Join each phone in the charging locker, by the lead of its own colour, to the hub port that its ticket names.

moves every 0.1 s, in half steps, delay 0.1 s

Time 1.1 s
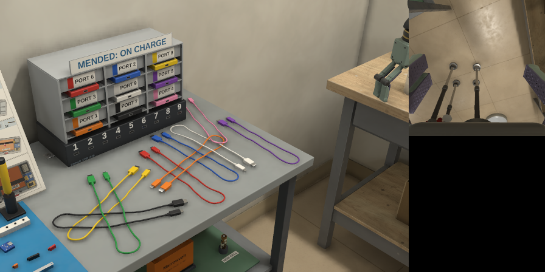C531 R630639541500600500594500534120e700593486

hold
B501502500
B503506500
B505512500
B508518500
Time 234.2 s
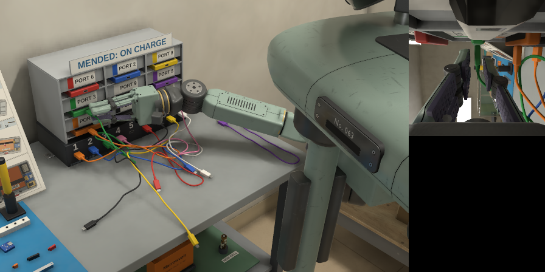C531 R440647519409501459500600502018e582661521

R510500503500502500500
R525500508500504498500e521518488
R543496511507502487500e536482499
R555492512518498474500e551418516
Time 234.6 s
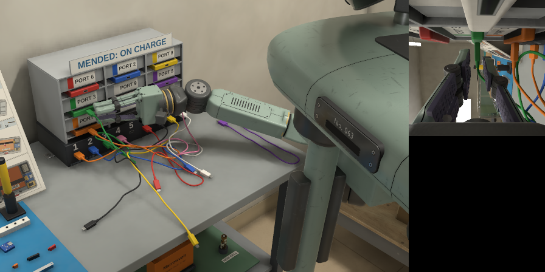C531 R443647520408503461502600502018e584663520

R565488507531496459500
R568486500540494447532
R568486498541494442500
R568488502541496442500e515316487
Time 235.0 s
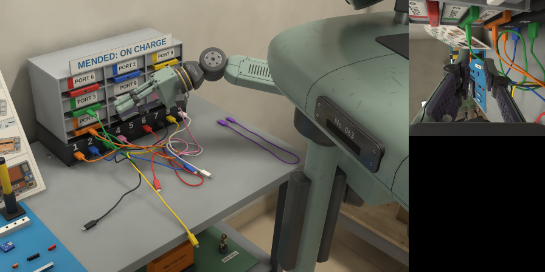C531 R457644522416541464533591526022e595636524

R571488510539496443500e504330474
R572490522540494445500e492364471
R573494534538494447500e484414479
R570496542536496449500e477462494
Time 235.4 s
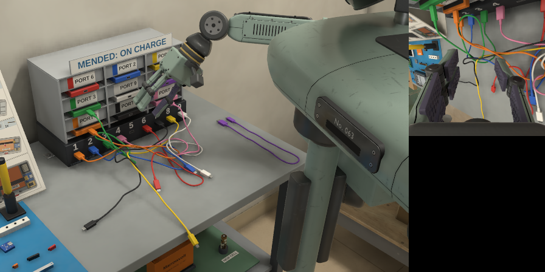C531 R473642525442579480563559551050e597601519

R570498550534496453500e478490504
R573500554531496457500e483508509
R577504556527496462500e493520511
R577506558523496466500
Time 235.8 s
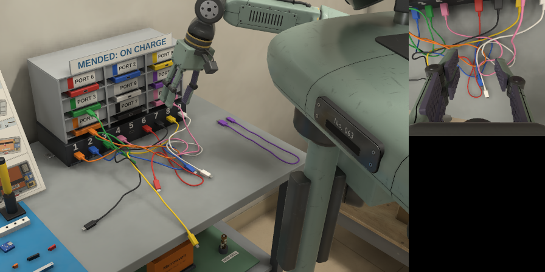C531 R489642536472596501576521562050e594597519

R577514564518498474500
R576522566513498483500
R572534566507498489500e535514491
R566544569e536524493
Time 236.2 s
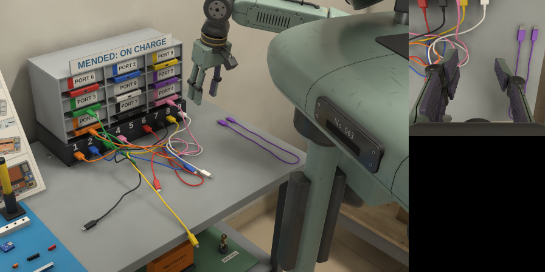C531 R505645549488599512576501565050e598598518

R562554569e536534495
R558560570e532540497
R544558553e522536500
R531554536e516532501
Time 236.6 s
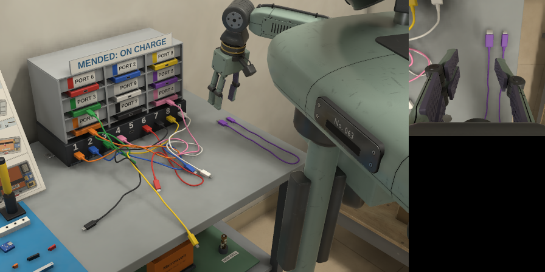C531 R519657564490599512576500565050e605604517

R513540517e508520501
R504526506
R500512502
R500504500
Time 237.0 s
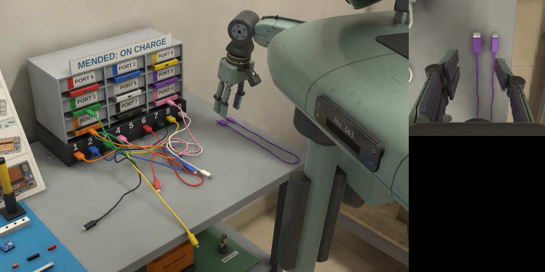C531 R521664567490599513576500565050e607610517

hold
hold
R498512502500500500474
R496526504500498502500
R495542506
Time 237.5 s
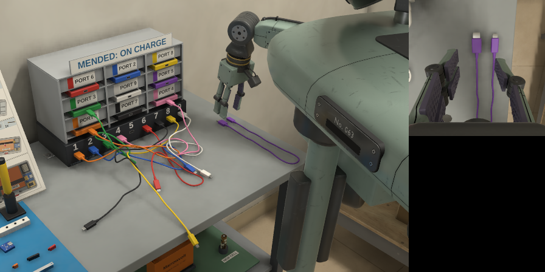C531 R521665567490599513576500565049e607610517

R495552506500498502500
R496544502e498520504
R498526500e502508500
R500510500
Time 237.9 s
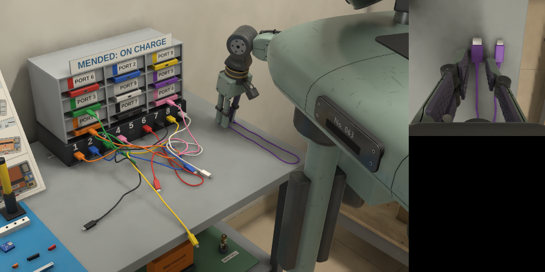C531 R520675569488599512575501566024e607616518

R500504500
R500502500
R500502500500500500476
hold
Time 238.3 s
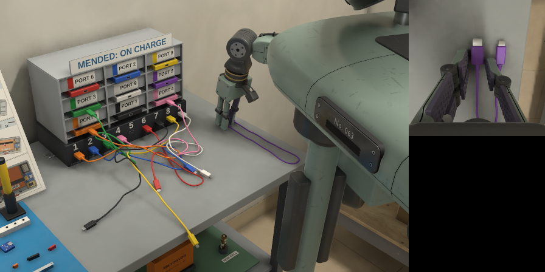C531 R520676568488598513575501566024e607616518

hold
hold
hold
hold
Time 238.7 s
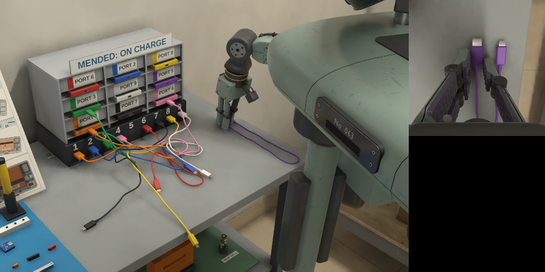C531 R520676568488598512575501566016e607616518

hold
hold
R500486500
R500468500
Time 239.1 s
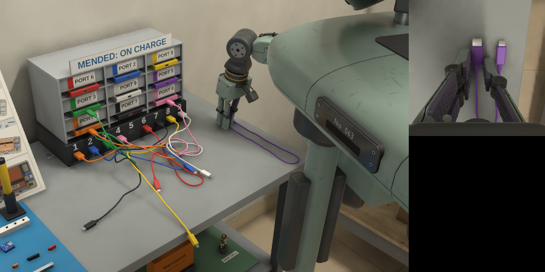C531 R520676568488599512575501566016e607616518

R498438496e496466496
R493416491e494454495
R486402477e488450495
R473404466500498500500e482450495
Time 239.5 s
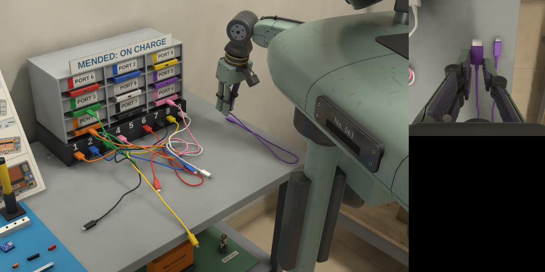C531 R519661567488598513575501566016e607610517

R454422452e472456500
R435446437e460462505
R422468428e451468510
R418484424e445474513
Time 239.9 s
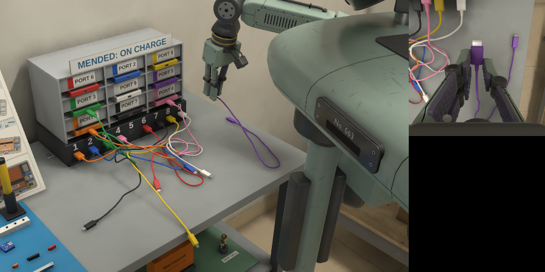C531 R508646555488598513575500566016e601600517

R413494423498498500500e439488517
R418502426e434516525
R418514430e430522526
R414524433500498500500e425512520
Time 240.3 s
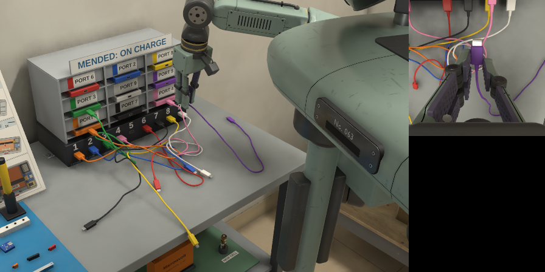C531 R490645539488599512574500567016e588598521

R409532443e417506515
R409540461e417512513
R425560496e431526512
R444578525e451540512
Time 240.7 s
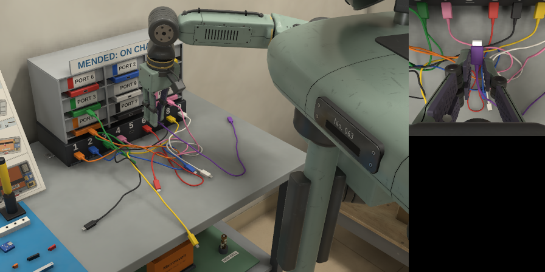C531 R471653529489599512574500568016e570600524

R461574535e469542511
R473556532e481534508
R484536521e490522505
R493522513e496512502
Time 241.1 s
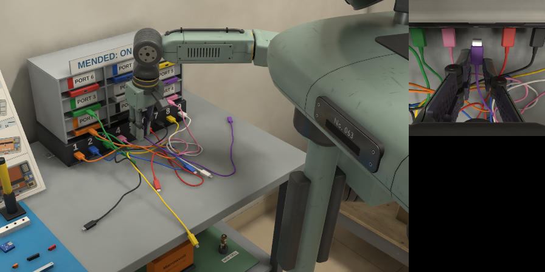C531 R463667535489599512574500568016e561608527

R498508506e500502500
hold
hold
hold
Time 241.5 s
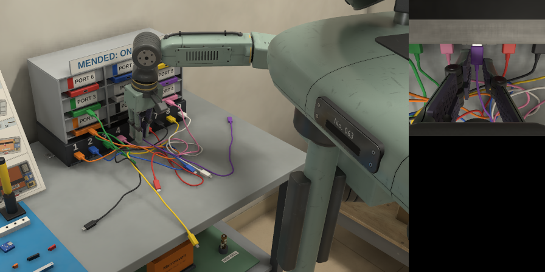C531 R462669536488599512574500568016e560610527

hold
R498502502
R496502504
R495502506
R493500507
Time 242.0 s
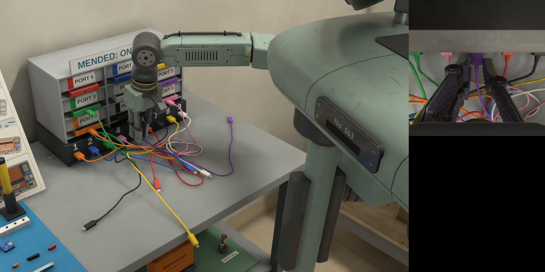C531 R462669537488599512574500568016e560610527

R493500509
R493500509
R493500509
R491502509
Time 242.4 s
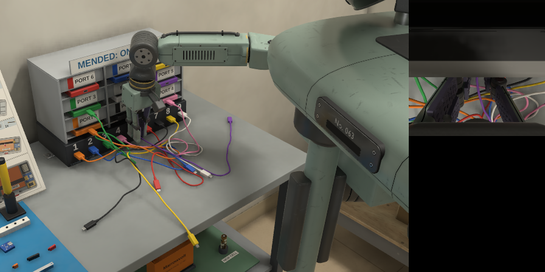C531 R461669538489599512574500568016e558610527

R491502511
R489502513
R489502513
R489502513
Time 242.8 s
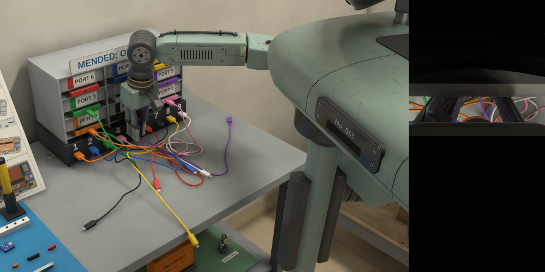C531 R460669539489599511573500568016e557611527

R487502513
hold
hold
R495500506
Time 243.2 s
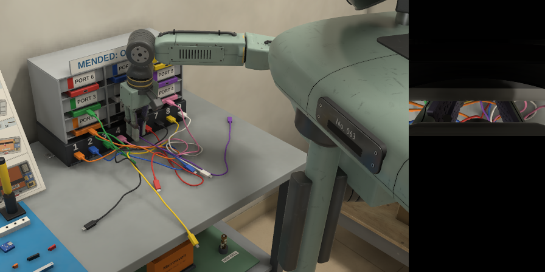C531 R460669539490599511573500568016e556611527

R498498502502500506510
R500498500502500504508
hold
hold
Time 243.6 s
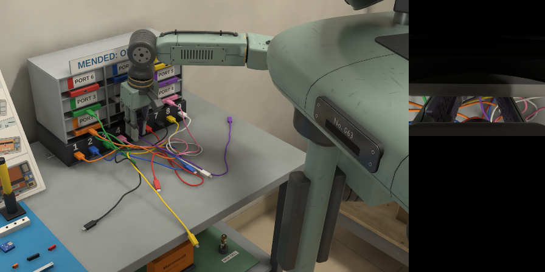C531 R460669539488599512573500568024e557611527

R500498500
R504486496
R509470489500500500522e514480497
R522448476500496500500e524466494
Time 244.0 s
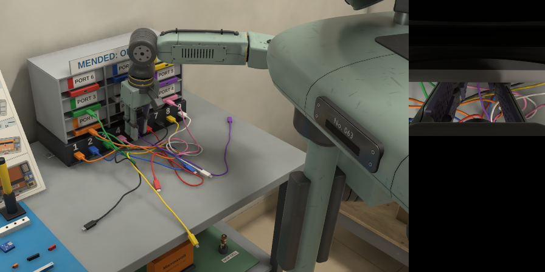C531 R460667539488599512573500568024e557610527

R533426465500490500500e533458491
R534412453500476500500e537460491
R530410445500460500500e531466491
R511422433500448498500e511472491
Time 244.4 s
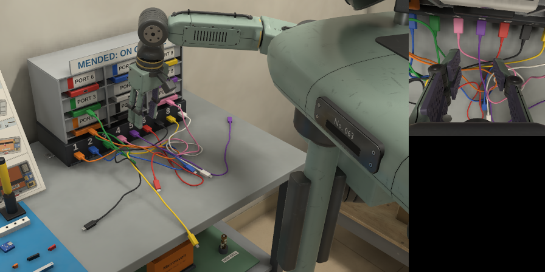C531 R467651530486598511564500577046e564602525

R492442422502442498500e487482493
R477474410500434500500e474502500
R470510408498432500500e466524507
R469532410498432500500e458532507
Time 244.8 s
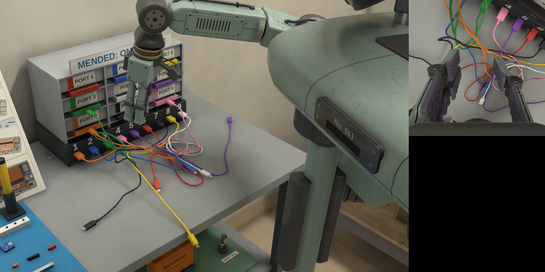C531 R465642513483598505524499597046e563599524

R468536406498430500500e452534506
R468534406498430500500e446532502
R468534408498432500500e442532499
R468536404500434500500e435532495
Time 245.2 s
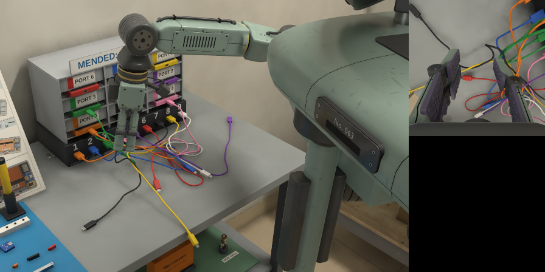C531 R458649493483598495472500596046e553606525

R468536406500438500500e433530491
R468538402500442500500e429526486
R468540408498452500500e432522481
R473540420498462500500
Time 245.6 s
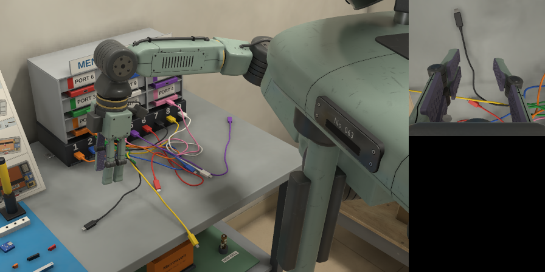C531 R451657472487599489433500575046e538612523

R479536440500476502500
R487524463500490502500
R494514478
hold
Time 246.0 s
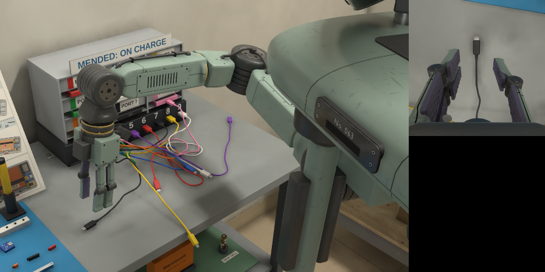C531 R447664461489598487423500563046e528615519

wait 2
R500500500
R500502500500500500474
R500514500
R500528500
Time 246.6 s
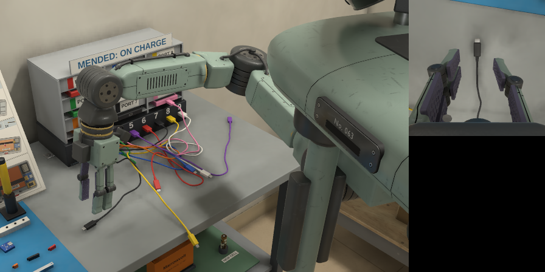C531 R447664460489598486423500564045e528616519

R498544500
R500554502e502524504
R500546500e500520502
R500528500e502510502
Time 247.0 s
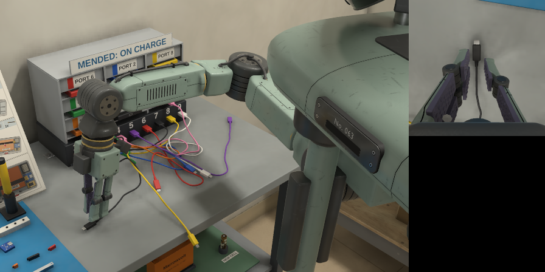C531 R446673460489598486423500564020e527620520

R500512500
R500506500
hold
R500502500500500500480
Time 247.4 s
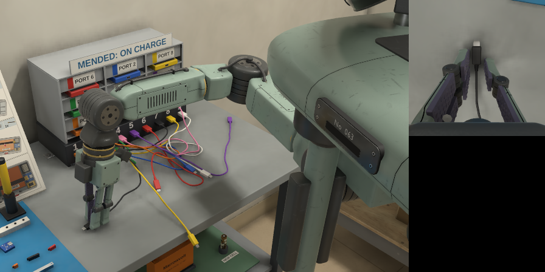C531 R446676460489598487423500564020e528622520

hold
hold
R500502500
hold
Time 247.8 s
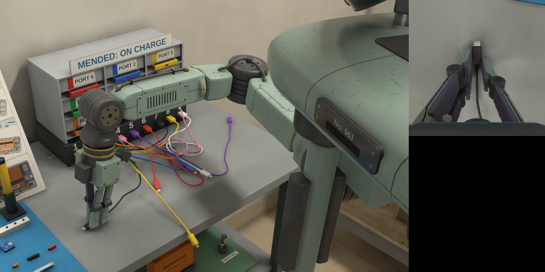C531 R447676460489598486423500564013e528622520

hold
hold
hold
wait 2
R500488500
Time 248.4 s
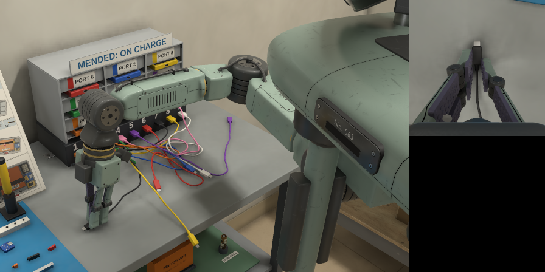C531 R447676460489598486423500564012e528622520

R502472504
R509446511500508500500
R516424521500518500500e525458506
R529418536500530498500e541450511
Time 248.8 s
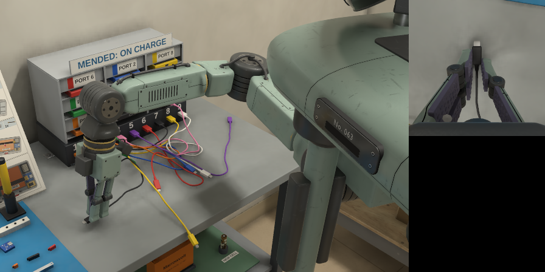C531 R447670461488598487424500565012e529619520

R540420549500542498500e559452515
R547432560500550500500e572460516
R550446568500554498500e575464514
R550462576500558498500e579470512
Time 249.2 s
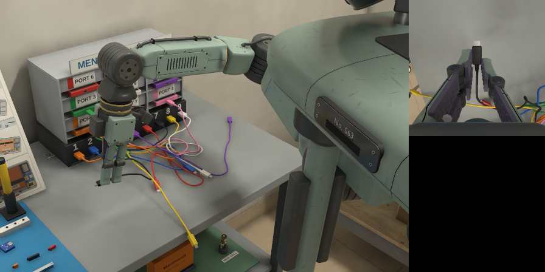C531 R455653471485598491446500584012e541609523

R551474580500560498500e583474509
R551482584500564500500e583480505
R549486584500564500500e576480500
R547488588500564498500e572478496
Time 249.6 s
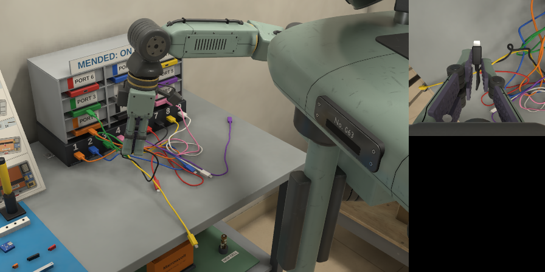C531 R466647488482598497488501599012e559604525

R542486591500564498500
R528486592502562498500
R512488595502558500500
R490500595502554500500e498484494
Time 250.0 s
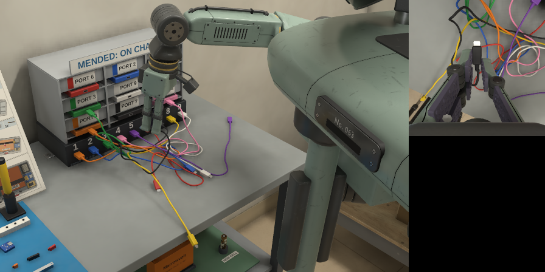C531 R475644508484599506536501593012e572600524

R472514595502550500500e474486496
R456536582502542500500
R451554568502534500500
R454556552502520500500
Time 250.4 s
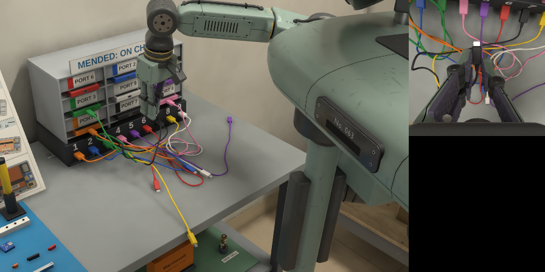C531 R470647527487599511567500574012e568598524

R463544537
R476526522
R487514511
R492506505
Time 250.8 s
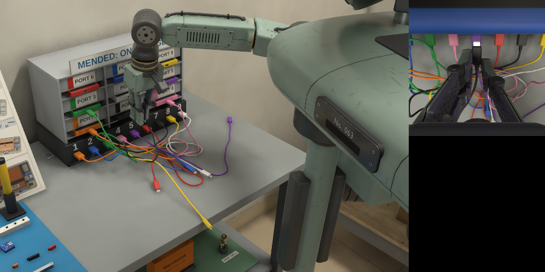C531 R463656536489599512574500568012e560604525

hold
hold
hold
R500498500
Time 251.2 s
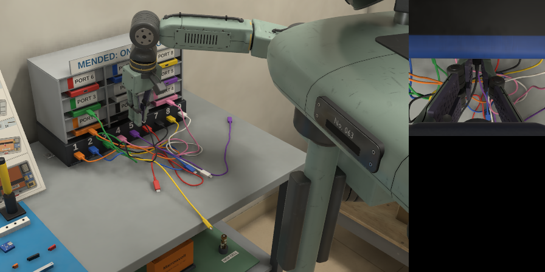C531 R462657537488598513573500568012e559604525

R498498502
R496498504
R495500506
R493500507e496496498
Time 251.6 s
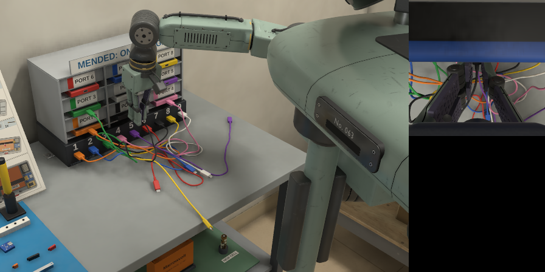C531 R462656537488599513573500568012e559604525

R493500507e496496498
R493500509e494498498
R491500511
R489502513
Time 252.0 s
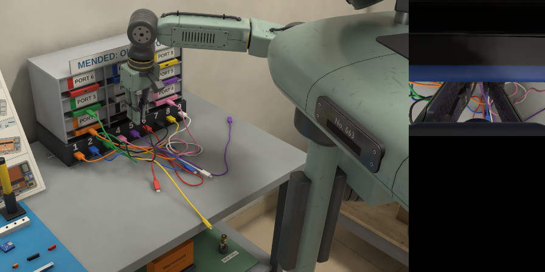C531 R461656538489599512573500568012e557604525

R485502515
R485502515
hold
R491502511
